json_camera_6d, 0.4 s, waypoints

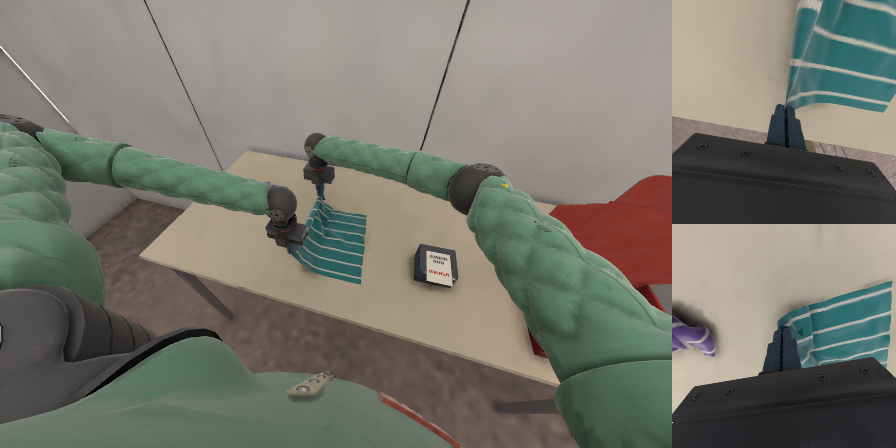R -64 -130 925, 0 65 76, 96 22 -19, 1. L -144 85 730, 0 66 75, 96 22 -19, 2. Base. Head 17 49. Camera 715, 0 -65 -76
{"right": {"position": [-0.064, -0.130, 0.925], "rotation": [0.293, -0.724, 0.624, 0.956, 0.219, -0.195], "gripper": 0.001}, "left": {"position": [-0.144, 0.085, 0.730], "rotation": [0.287, -0.722, 0.630, 0.958, 0.217, -0.188], "gripper": 0.002}, "base": [0.000, 0.000, 0.000], "head": [0.299, 0.849]}

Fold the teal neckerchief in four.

{"right": {"position": [-0.090, -0.135, 0.935], "rotation": [0.293, -0.726, 0.622, 0.956, 0.220, -0.193], "gripper": 0.003}, "left": {"position": [-0.178, 0.080, 0.740], "rotation": [0.286, -0.722, 0.630, 0.958, 0.218, -0.186], "gripper": 0.003}, "base": [0.000, 0.001, 0.000], "head": [0.297, 0.849]}
